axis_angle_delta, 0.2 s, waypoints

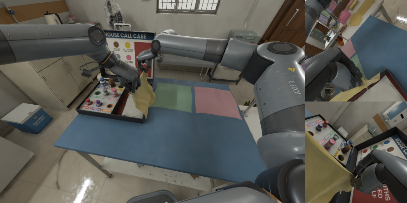R 718 -86 176, 22 0 -97, 48 87 11, 0, tips 17 40 122, 24 55 125, 6 52 124, -14 43 56. L 528 -5 199, 18 -7 -98, 32 95 -1, 0, tips 16 -36 125, 24 -52 125, 6 -49 125, -14 -43 56. Base. Head -11 46. Camera 129 -16 520, 68 -14 -72, -20 -98 0

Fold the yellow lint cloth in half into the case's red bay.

right position: 0.5 1.1 -1.0; rotation: 0.34 -0.81 -0.48 1.0; thumb: 0.1 1.1 -0.4; index: -0.1 -0.8 -0.3; middle: 0.0 -0.6 -0.3; ring: 0.0 -0.1 0.1
left position: 0.4 1.4 -1.1; rotation: -0.21 -0.98 -0.01 0.5; thumb: 0.3 -2.1 -0.7; index: -0.1 1.2 -0.4; middle: 0.0 0.9 -0.4; ring: 0.0 0.0 0.0
base: 0.0 0.0 0.0
